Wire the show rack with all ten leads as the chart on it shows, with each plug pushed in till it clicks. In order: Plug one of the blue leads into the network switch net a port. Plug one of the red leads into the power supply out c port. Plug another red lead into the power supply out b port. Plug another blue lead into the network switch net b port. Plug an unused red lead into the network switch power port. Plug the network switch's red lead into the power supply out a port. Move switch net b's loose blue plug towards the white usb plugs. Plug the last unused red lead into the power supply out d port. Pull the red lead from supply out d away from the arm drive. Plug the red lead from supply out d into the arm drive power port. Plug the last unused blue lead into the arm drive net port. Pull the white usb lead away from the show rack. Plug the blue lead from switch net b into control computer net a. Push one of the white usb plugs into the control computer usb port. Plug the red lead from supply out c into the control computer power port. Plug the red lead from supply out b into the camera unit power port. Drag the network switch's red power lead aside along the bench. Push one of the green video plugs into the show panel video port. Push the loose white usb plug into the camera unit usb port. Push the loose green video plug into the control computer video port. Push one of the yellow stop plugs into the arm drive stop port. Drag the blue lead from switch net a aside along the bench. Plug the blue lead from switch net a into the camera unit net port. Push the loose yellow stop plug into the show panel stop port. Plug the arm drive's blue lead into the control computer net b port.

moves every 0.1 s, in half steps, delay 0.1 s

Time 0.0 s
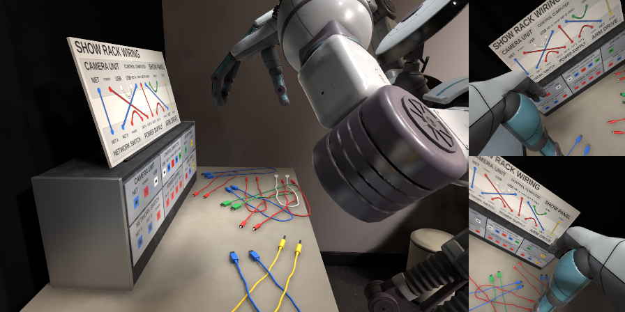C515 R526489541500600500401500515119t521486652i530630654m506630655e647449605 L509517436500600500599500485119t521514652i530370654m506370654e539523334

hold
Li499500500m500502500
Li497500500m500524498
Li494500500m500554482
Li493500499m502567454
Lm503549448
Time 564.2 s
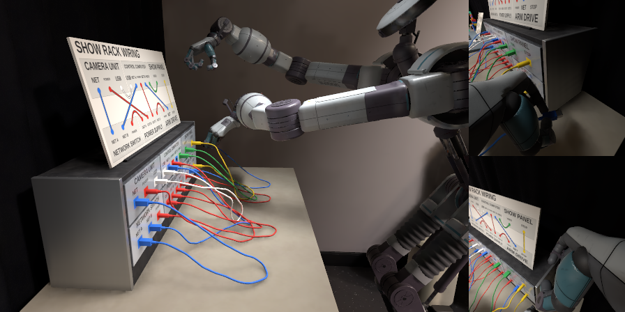C515 R467504606513588454403501474021t524529633i525587635m508554593e585503669 L474588604458588522546500589003t525459633i527429636m509443577e544539508

B443501497
B446501497
B454501497
B466501498
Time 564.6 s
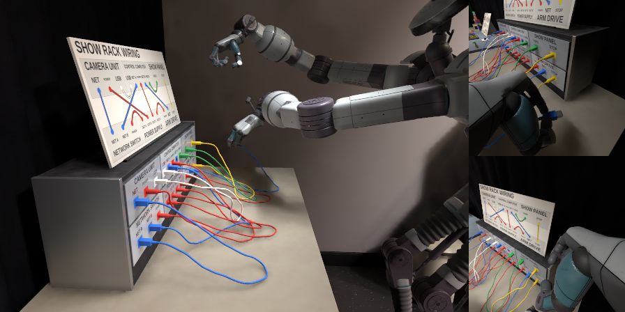C515 R498501606512588454403500475021t524529633i525587635m508554593e615503667 L503585604457587523548500588003t525459633i527429636m509443577e572539506

B482500499
hold
hold
hold
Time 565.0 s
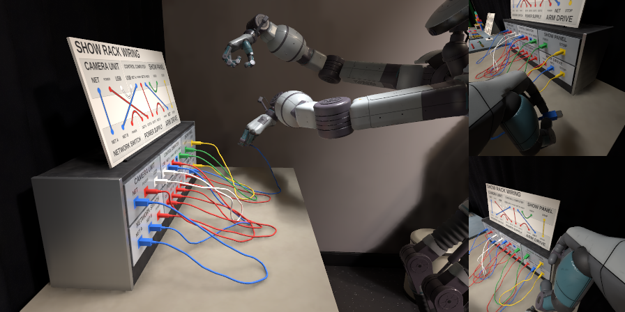C515 R505501605511588454403500476021t524529633i525587635m508554593e621503667 L511585603457587523548500588003t525459633i527429636m509443577e577539506

hold
hold
hold
hold
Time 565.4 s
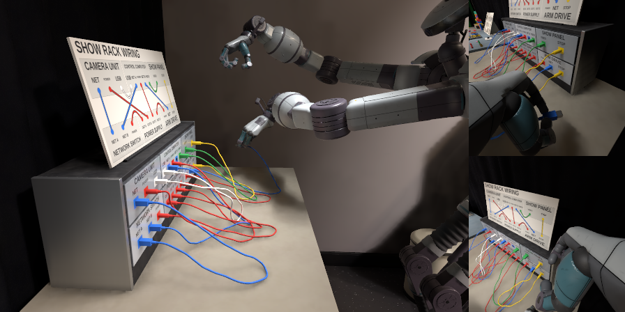C515 R503502606512588454403500476021t524529633i525587635m508554593e620503667 L509586603457587523548500588003t525459633i527429636m509443577e576539506

hold
hold
hold
hold
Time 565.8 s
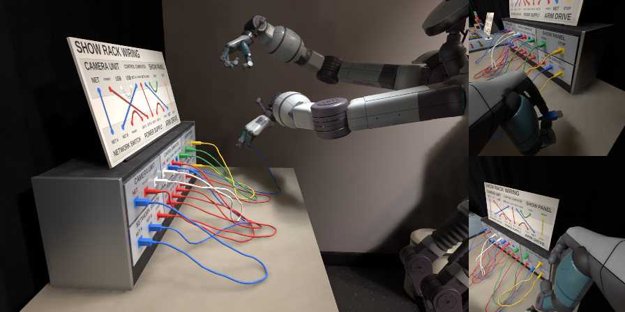C515 R503502606512588454403500476021t524529633i525587635m508554593e620503667 L509586604457587523548500588003t525459633i527429636m509443577e576539506

L499490492e495488491
L496480482e489474478
L491464463t502487494i503513492m500501501e481458459
L486450443t502489495i503512493e478458444
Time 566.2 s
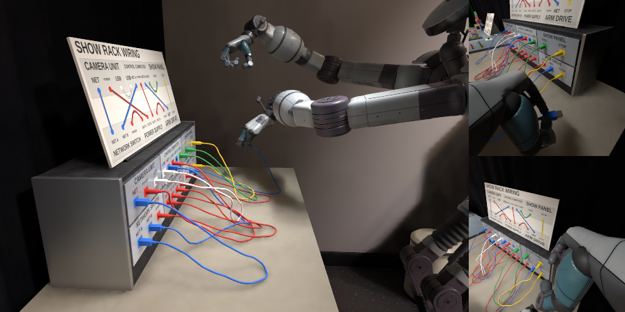C515 R504502606512588454403500476021t524529633i525587635m508554593e620503667 L509584602457587523548500588003t525459633i527429636m509443577e575536504

L478434424t502487494i503513492e478464424
L468428411t502485493i502515490e480464415
L451438405t503482492i502518489e483464418
L434454407t503480490i502520487e488470424
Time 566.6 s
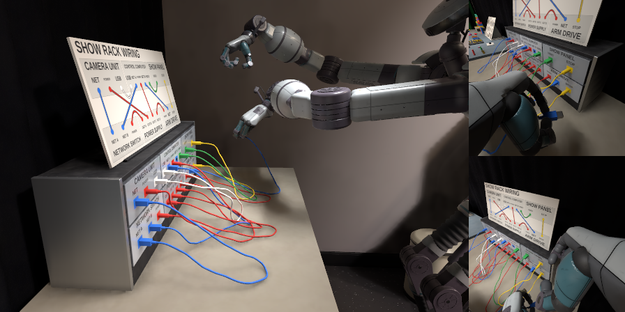C515 R503502606512588454403500476021t524529633i525587635m508554593e620503667 L504571587457587523548500588002t525459633i529430636m509444578e571528489

L420476408e493482431
L413492410500498500500t503484492i504516489m500499498e497490439
L421498404499490502500t502487495i502513492e499494450
L434500397497482500500t503484493i504515490m500500499e500494454
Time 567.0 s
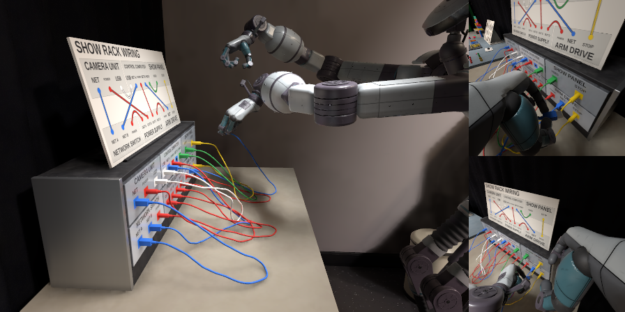C515 R503502606512588454403500476021t524529633i525587635m508554593e620503667 L488565567458588523547500588002t525459633i527430636m509444578e569523474

L450500389497478500500t503482491i504518488m500500501e500498454
L465500383496476502500t502485493i503514491m500500501e504498444
L486500379496474502500t502488495i503512493e505500435
L506502377497474500500e508506429
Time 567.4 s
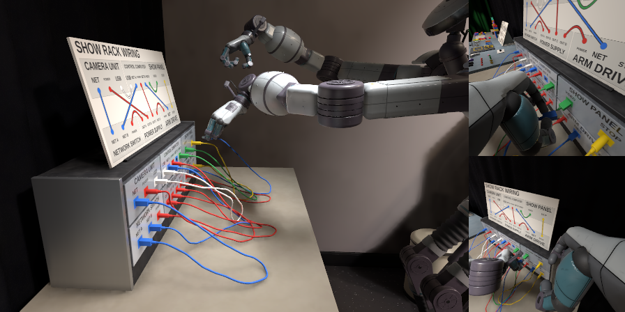C515 R503502606512588454403500476021t524529633i525587635m508554593e620503667 L476565539454588513531502595002t525459633i527430636m509444578e570523459

L519506380496476499500t502487494i502513492e511508425
L518512387496476499500t503485493i502516490e512508433
L487528416496478499500t503482491i503518488m500501501e507512472
L451538446496482499500t503479490i505520487e499512514
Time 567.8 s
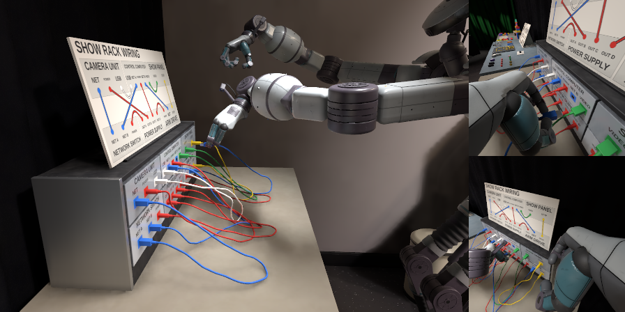C515 R503502605512588454403500476021t524529633i525587635m508554593e620503667 L479566516452588504516504599003t526459633i527430636m509444578e572524447

L441538474497488498500t503477488i505522485e494510536
L452530490498494499500t504474486i506524483e494508533
L468518498
L481508498
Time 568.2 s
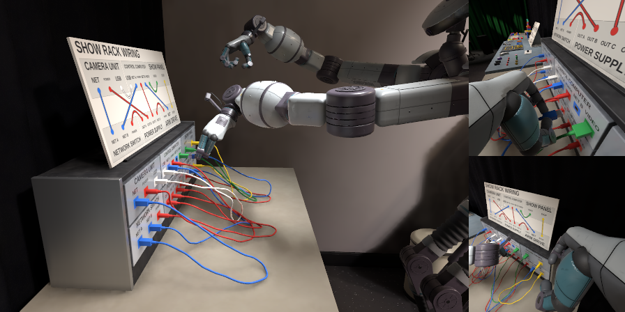C515 R503502606512588454403500476021t524529633i525587635m508554593e620503667 L468574508453588498507506600002t526459633i527430636m509444579e571526451

L490502500
L494504501t503478488i505521485m500499499
L496502502t502482491i504518488m500499498
Lt500484492i503516491m500499497
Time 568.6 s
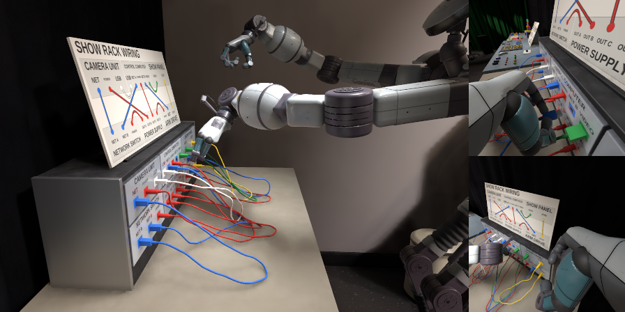C515 R504502605512588454403500476021t524529633i525587635m508554593e620503667 L466575507453588498506506600002t526459633i527430636m509444578e571527453

Lt500487494i503513493m500500499
hold
hold
Lm500500502
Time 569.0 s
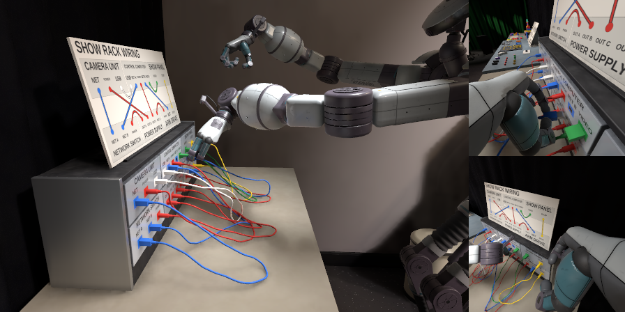C515 R503502606512588454403500476021t524529633i525587635m508554593e620503667 L465575508453588498507506600002t524459633i530430636m509444576e571527453

hold
hold
hold
L496502499500498500500
L492502497500496500500
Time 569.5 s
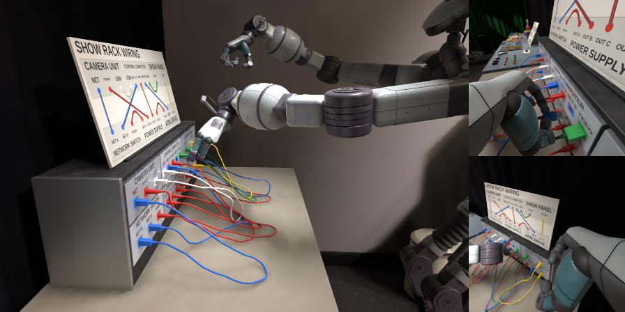C515 R503502606512588454403500476021t524529633i525587635m508554593e620503667 L465575508453588498507506600002t524459633i529430636m509444578e571527453

L490502497500496500500
L490502497500496500500
L490502497499496502500
L488502496499496502500t502485494i501515492
